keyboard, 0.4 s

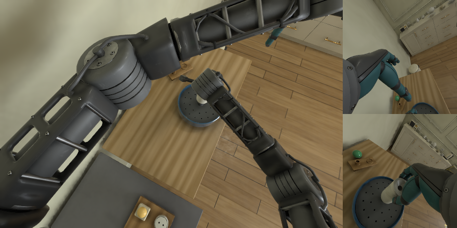R 148 630 360, 0 100 0, 52 0 85, 51, tips 15 14 124, 24 80 125, 6 80 125, -10 43 56. L 279 344 403, 4 98 18, -23 18 -96, 96, tips 15 12 123, 21 -106 124, 4 -106 125, -13 -107 122. Base. Camera 1614, 0 93 36, 100 0 0

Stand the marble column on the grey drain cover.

R> f25 x15
